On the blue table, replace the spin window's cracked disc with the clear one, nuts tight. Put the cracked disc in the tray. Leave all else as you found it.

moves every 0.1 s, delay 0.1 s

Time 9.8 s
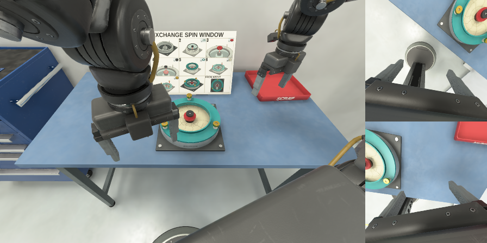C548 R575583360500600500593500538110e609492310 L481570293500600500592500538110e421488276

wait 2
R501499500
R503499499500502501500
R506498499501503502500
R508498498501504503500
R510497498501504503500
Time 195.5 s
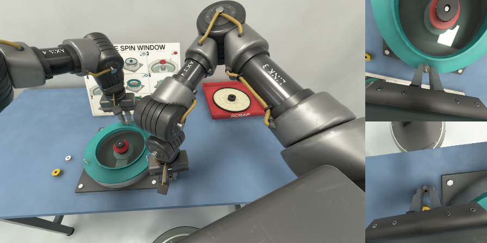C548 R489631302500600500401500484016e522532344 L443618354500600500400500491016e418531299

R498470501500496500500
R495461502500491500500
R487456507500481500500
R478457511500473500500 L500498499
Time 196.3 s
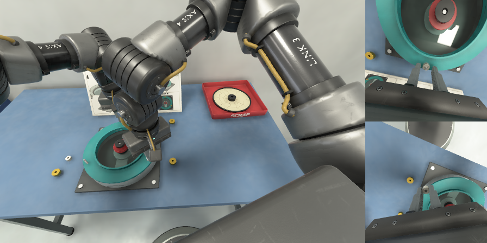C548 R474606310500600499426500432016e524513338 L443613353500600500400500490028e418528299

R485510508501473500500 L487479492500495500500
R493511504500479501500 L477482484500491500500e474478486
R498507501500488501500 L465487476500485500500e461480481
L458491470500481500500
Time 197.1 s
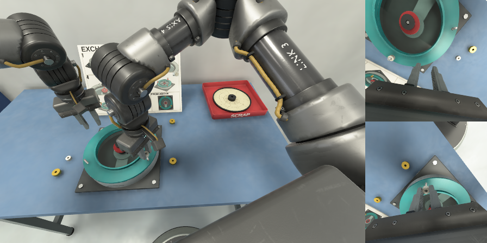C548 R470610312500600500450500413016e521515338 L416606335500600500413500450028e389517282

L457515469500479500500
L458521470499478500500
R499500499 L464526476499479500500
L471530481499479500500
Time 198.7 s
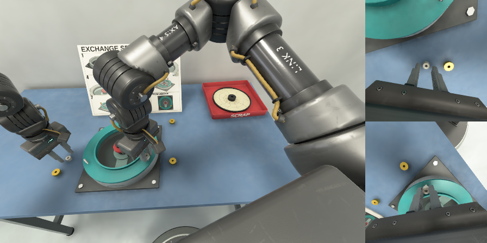C548 R470615312500600500450500413016e519519339 L393629320500600500456500410028e368534271

R500510500 L500510500
R500506500 L500506500
hold
L500500500
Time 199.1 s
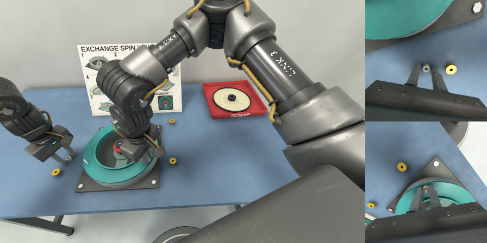C548 R470618312500600500450500413016e518521339 L393631320500600500456500410028e368536271

L500500500500500500471
hold
hold
hold
hold
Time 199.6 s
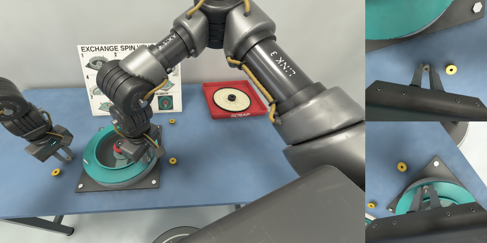C548 R470618312500600500450500413016e518521339 L393631320500600500456500410017e368536271

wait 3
R500501500500500500512 L500493500
L500485500e501489498
L501474499500497500500e501481495
L504466498500493500500e502477494
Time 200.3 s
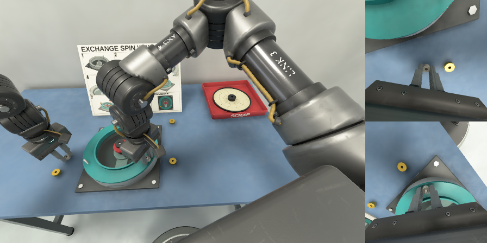C548 R470618312500600500450500413028e518521339 L393626320500600500458500409017e368532270

L513460495500486500500e502476493
R501498499 L523460491500478499500e507471495
R501491499 L533466487499472499500e511471498
R501484500500500500508 L539473484499470500500e512477502
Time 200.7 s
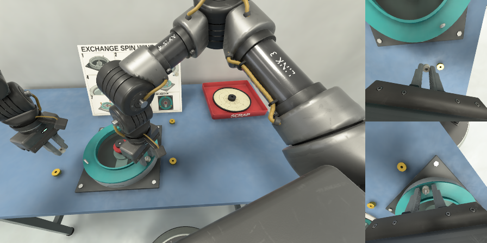C548 R470617312500600500450500413028e519520339 L401611317500600500484500401017e370521268

R501478502 L541483484499470500500e512486506
R502478506 L538493485500470500500e514486507
R505481518500502500500 L532503488499470499500e513492509
R510486532500503500500 L524508491499472499500
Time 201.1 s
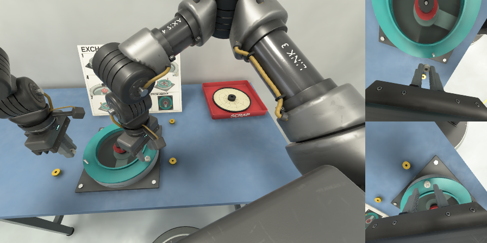C548 R471609315500600500449500414036e523514339 L416607311499600500526500404017e376515271

R515492545500505500500 L515510495500477499500
R517499552500506500500e529500510 L508510498500483500500
R518504554500506500500 L502506499500490500500
R518507554500506500500
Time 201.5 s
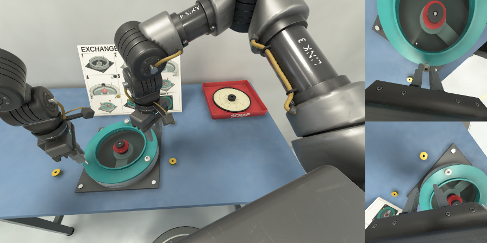C548 R478607335499600500443499418036e535514342 L420610309500600500550500413017e377518273

R518511554500506500500
R517516552501506500500
R516521548501505500500
R513525540501505500500
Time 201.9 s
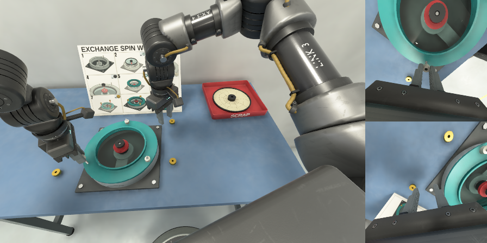C548 R485613356499600500437499423036e541520347 L420610309500600500550500414017e376518273

R510527530501506500500
R506527520501506500500
R503521510501504500500
R501515504500503500500
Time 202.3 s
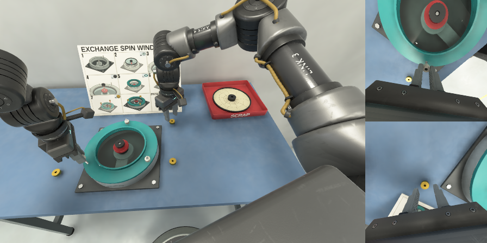C548 R488624365500600500431500427036e542528349 L420610309500600500550500414017e376518273

R500508500
hold
hold
R500500501 L501505500
R499502502 L501510500
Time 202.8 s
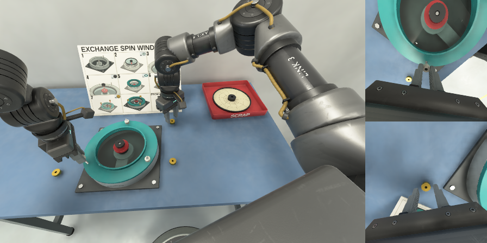C548 R488626365500600500430500428036e542530350 L420610309500600500550500414017e376518273

R499507502 L500515500
R499511500 L500516500
R500512500 L500514500
R500510500e497503500 L500510500
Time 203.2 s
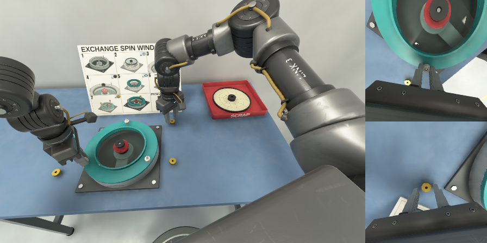C548 R488629366500600500430500428036e541532350 L421616309500600500550500414017e376523275

R500506500
R500502499
hold
R500500500500500500464
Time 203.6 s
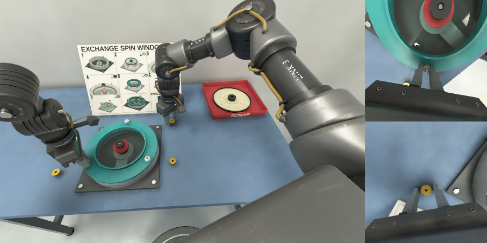C548 R488631366500600500430500428036e540532350 L420618309500600500550500414017e376524275

hold
hold
hold
hold
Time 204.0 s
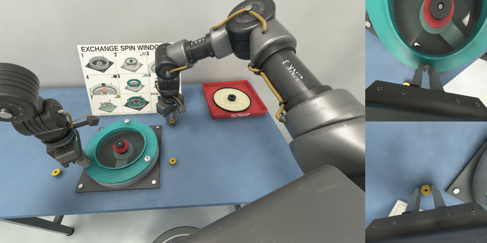C548 R488631366500600500430500428023e540532350 L420618309500600500550500414017e376524275

hold
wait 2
R500492500500497500500 L500500500500500500512
R498481499500492500500
R491467497500478500500
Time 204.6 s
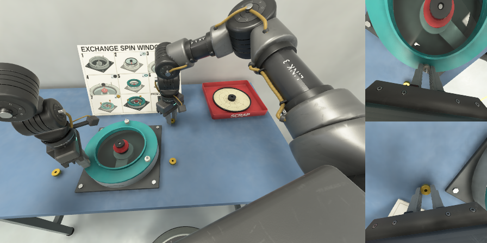C548 R487628366500600500434500425022e540530349 L420618309500600500550500414023e376523275

R483459494500464500500
R470459491500453500500 L500500499
R458463488500448500500 L500499499
R449473485500446500500 L500493500
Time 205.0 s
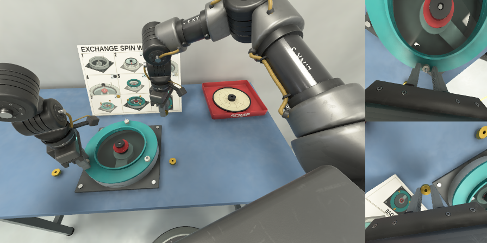C548 R476612362500600500488500401022e531518343 L420618309500600500550500414029e376524275

R446482484501446500500 L499485500500500500507
R445490484500444500500 L498478500500499500500
R448495485500444500500e451504474 L495476499500498500500e498482489
R455501487500445501500e460514481 L483482498500494500500e491487484
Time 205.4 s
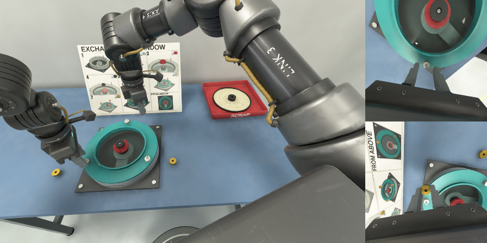C548 R455607356501600500560499420022e510515332 L420611309500600500551500414036e376518273

R464506489500448501500e469515485 L470492497500489500500e483495479
R476508494500458500500e478510487 L457505495500485500500
R485508496500470500500 L451514495500484500500
R494505499501485500500 L453522494500484500500
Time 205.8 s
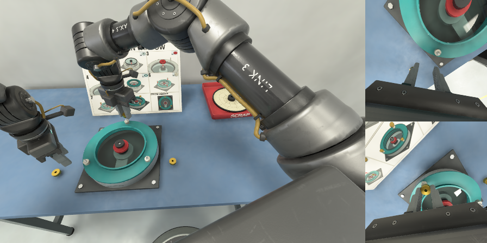C548 R444609353500600500595500468022e500520326 L404611307500600500566500425036e367520264

R499502499 L460527495500484500500
L471528497500485500500
L481526498500485500500
L491520499500487501500
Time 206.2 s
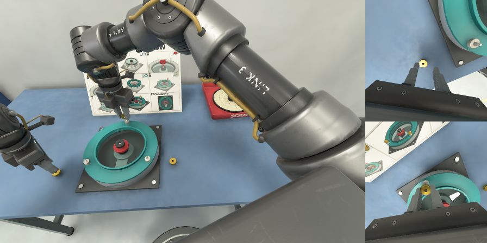C548 R443610353500600500596500472022e499520326 L392622306501600500581499441036e360529259

L496514499500490501500
L500507500
hold
hold
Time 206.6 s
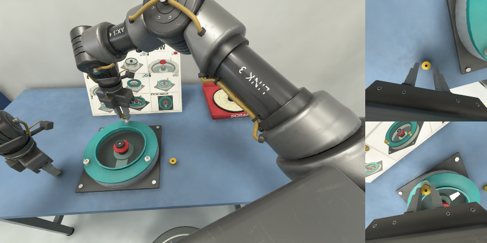C548 R443610353500600500596500472022e499520326 L390626306500600500586500448036e360531259

hold
R500505500 L500500500
R501509500 L500502499
R501511500 L500507499
R500510500 L501511499
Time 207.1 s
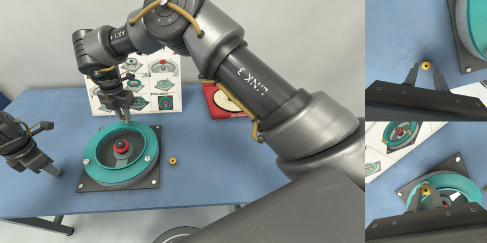C548 R443613353500600500596500472022e499521327 L390627305500600500585500448036e360532259

R500506500 L501512500
L500511500
Le501502502
hold
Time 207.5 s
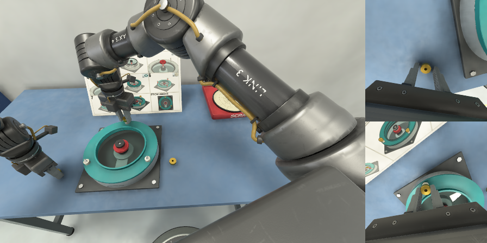C548 R443614353500600500596500472022e499522327 L390631305500600500586500448036e360535260

hold
L500500500500500500464
hold
hold
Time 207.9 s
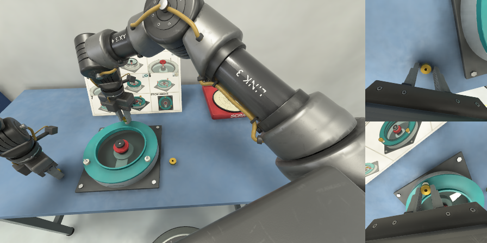C548 R443614353500600500596500472022e499522327 L390631305500600500585500448024e360534261

hold
hold
hold
R500502501500523500500 L500493500500498500500
R499502501500546500500 L499483500500495500500
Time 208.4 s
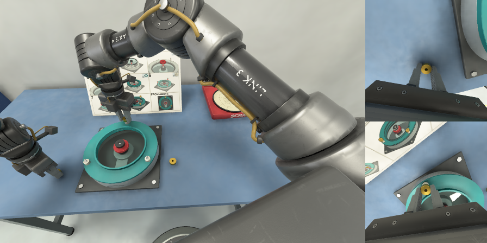C548 R443614353500600500593500463022e499523327 L390630305500600500586500449024e360534260

R499502501500559501500 L497470500500488500500
R499502502500560501500 L496462499500481500500
R499502502500560500500 L497461498500477500500e500477488
R500502502500560500500 L497466498500477500500e502478490
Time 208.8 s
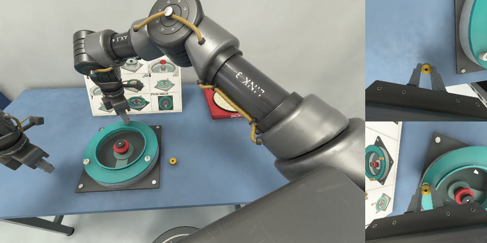C548 R443614354500600500536500407022e499528330 L389617305500600501595500470024e359526256

R500502502500561500500e500511503 L498475499499480500500e503480493
R500502502500560500500e500504501 L498484500499484499500e504483496
R501502502500560500500e500502501 L499492500500490500500e503489498
R501502502500561500500e500503501 L500497500500496500500e501495498
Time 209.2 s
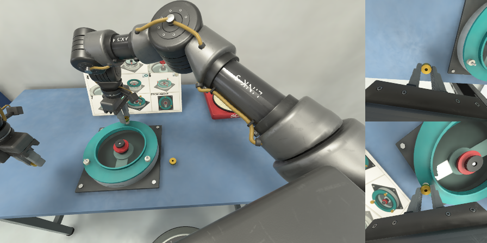C548 R443614354500600500455500411022e499531330 L388609305500600500600500493024e360520254

R501502501500561500500e501502501
R501502501500561500500e501501501
R502502501500560500500e501500501
R502502500500560500500e500500501
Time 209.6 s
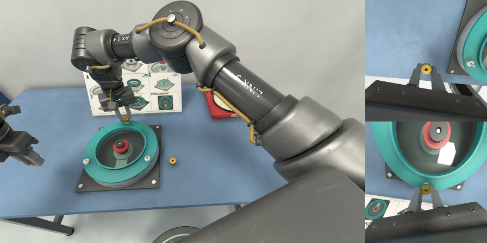C548 R443614355500600500404500474022e499531331 L388609304500600500600500493024e360519254

R502502500500561500500e500500501
R502502500500561500500e501499501
R501502499500561500500e501501501
R501502499500561500500e500501501
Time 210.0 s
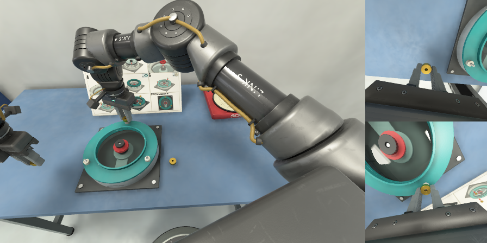C548 R444614354500600500416500555022e500530331 L388609304500600500600500493024e360519254

R501502499500560500500e500501501
R501502499500560500500e499500500
R500502499500560500500e500501500
R500502499500560500500e500500500
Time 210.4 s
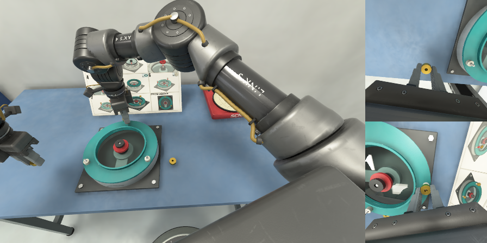C548 R444614354500600500485500599022e500530331 L388609304500600500600500493024e360519254

R500502499500560500500e500502501
R499502499500560500500e500503501
R499502499500560500500e499501500
R499502499500556500510
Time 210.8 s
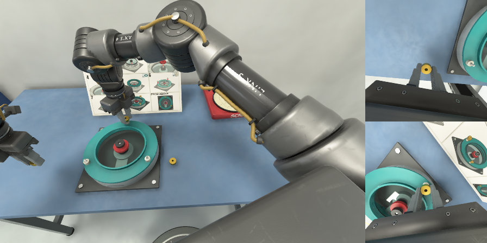C548 R444614353500600500562500578022e500531332 L388609304500600500600500493024e360519254

R499502500500538500509
R499502500500516500500
hold
R500500500500496500500
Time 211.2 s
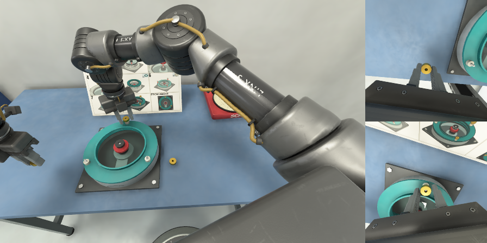C548 R444615353500600500585500553031e500533332 L388609304500600500600500493024e361519254

R500499500500476500500
R500499500500455500500e501487496
R500499501500444500500
R500499501500441500500
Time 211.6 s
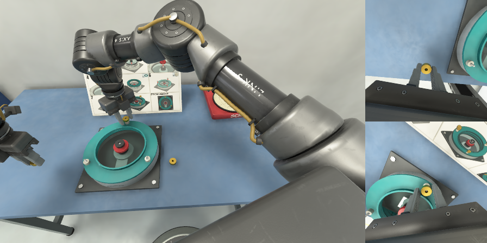C548 R444615353500600500548500588031e500529330 L388609304500600500600500493024e361519254

R499499501499440500500
R500500501500440500500
R500500501500440500500e500497498 L500500500
R500500500500440500500e501502501
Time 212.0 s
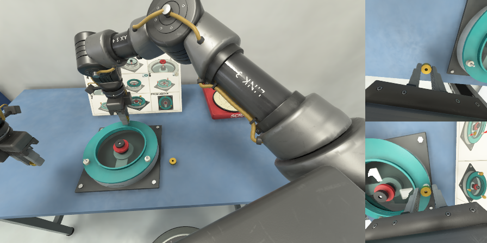C548 R444614354501600500466500594031e499525328 L388609304500600500600500493024e361519254

R500500500500441500500e500502501
R500499500500441500500e500499500
R500500500500441500500e501500500
R500500500500441500500e501502501
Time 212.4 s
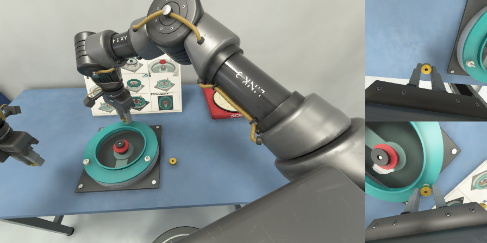C548 R443614354500600500408500538031e499526329 L388609304500600500600500493024e361519254

R501500500500441500500
R500499500500440500500e501498500
R500499500500440500500e501499500
R500500500500440500500e501501501
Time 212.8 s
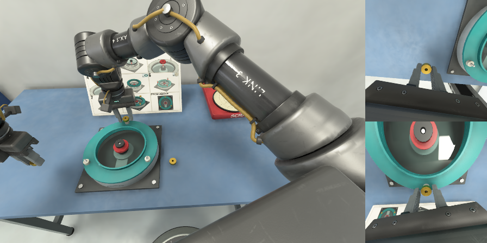C548 R444614354500600500410500457031e499525329 L388609304500600500600500493024e361519254

R500500500500440500500e501499500
R500500500500440500500e501499500
R500499500500441500500e500500500
R500499500500440500500e501501501
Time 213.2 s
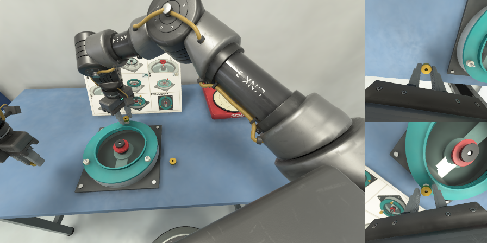C548 R444614354500600500471501404031e499525328 L388609304500600500600500493024e361519254

R500500500500440500500e501501501
R501500500500440500500e501500501
R501500499499440500500e501500501
R500499500499444500469
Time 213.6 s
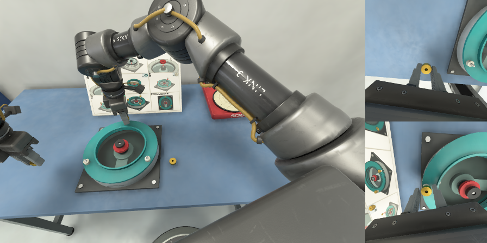C548 R444614354500600500553500415031e500525329 L388609304500600500600500493024e361519254

R500500500500464500500
Re500500500
hold
hold
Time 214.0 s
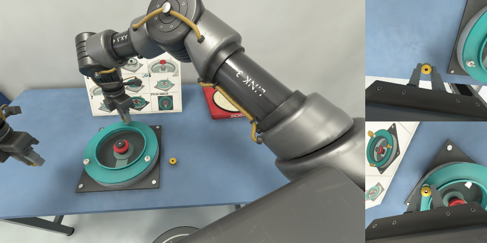C548 R444614354500600500577500436024e500525329 L388609304500600500600500493024e360519254

hold
R500500500500523500500
R499500500500546500500
R499500500500558500500
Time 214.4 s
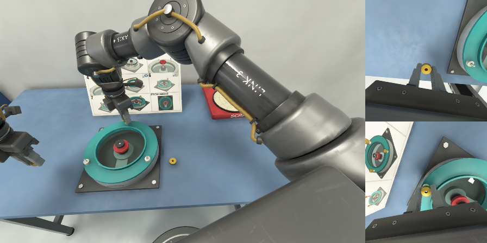C548 R444614354500600500555500416024e500527329 L388609304500600500600500493024e360519254

R499500500500561501500
R499500500500560501500
R499500500500560500500e501504501
R499500500500561500500e500500499
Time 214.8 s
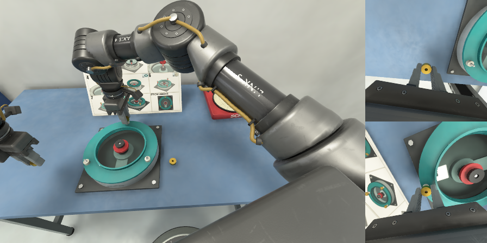C548 R444614354500600500474500403024e500531331 L388609304500600500600500493024e360519254

R499500501500560500500e499500499
R499500501500560500500e500500500
R500500501500559500500e500499500
R500500501501559500500e500500500
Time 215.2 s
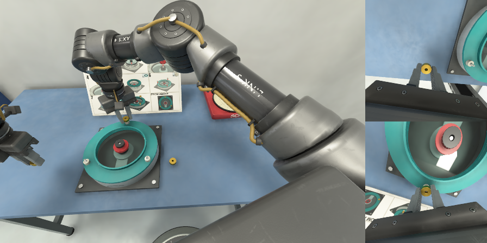C548 R444614354500600500411500454024e500531331 L388609304500600500600500493024e360519254

R500500501501561500500e500500500
R500500501500561500500e498500499
R500500501500561500500e498500499
R500500501500560500500e500500500
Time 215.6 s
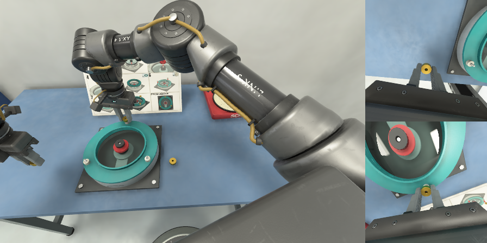C548 R444614354500600500407500536024e500531331 L388609304500600500600500493024e360519254

R500500501500559500500e499498499
R500500501500560499500e499499498
R500500501500560499500
R501500501500560500500e498501500
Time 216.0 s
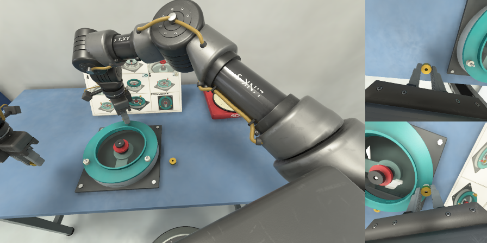C548 R443614354500600500464500593024e499531331 L388609304500600500600500493024e360519254

R501500500500560500500e500498500
R501500500500559500500e500498500
R501500500500560500500e500499500
R501500500500560500500
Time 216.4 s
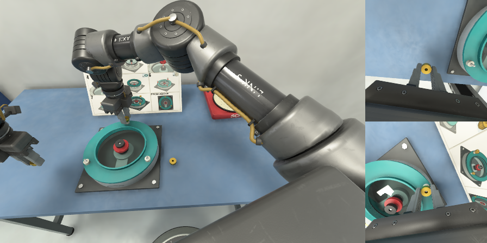C548 R444614354500600500546500589024e500531331 L388609304500600500600500493024e361519254

R500500500500555500510e499502500
R500500500500537500508
R500499499500515500500
R501499500
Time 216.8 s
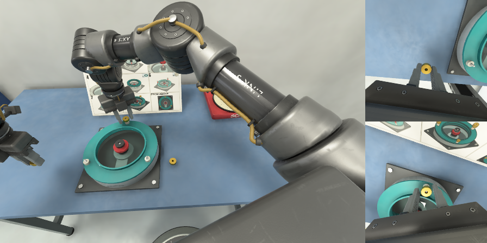C548 R443614354500600500585500553032e500531331 L388609304500600500600500493024e361519254

R501500500500496500500
R500500500500477500500
R500500500500455500500
R500499500500443500500
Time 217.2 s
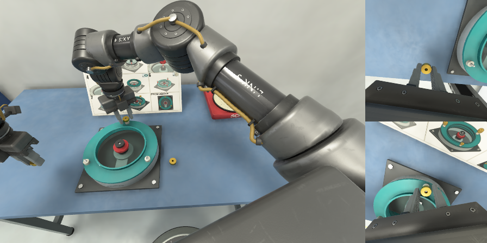C548 R443614354500600500565500576032e500530330 L388609304500600500600500493024e361519253

R501500499500441500500e499485494
R500499500500441500500
R501500500500440500500e500495498
R500500500500441500500e500501501
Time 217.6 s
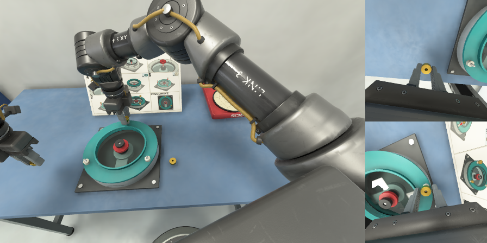C548 R444614354500600500487500599032e499525328 L388609304500600500600500493024e361519254

R500500500500440500500e500502501
R500500500500440500500e500500500
R500500499500441500500e500500500
R500500500500440500500e500499500
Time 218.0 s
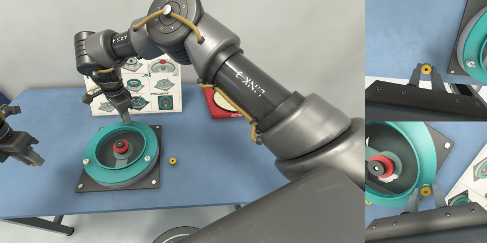C548 R444614354500600500418500557032e499526329 L388609304500600500600500493024e361519254

R500500500500440500500e500500500
R500500500500441500500e501500500
R500500500500441500500e501500500
R500499500500441500500e500500500
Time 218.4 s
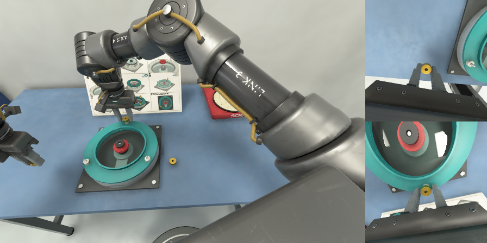C548 R444614354500600500403500477032e499525329 L388609304500600500600500493024e361519253

R500499500500440500500e500499500
R501500500500441500500e501499501
R501500500500441500500e501500501
R500500500500440500500e500500500
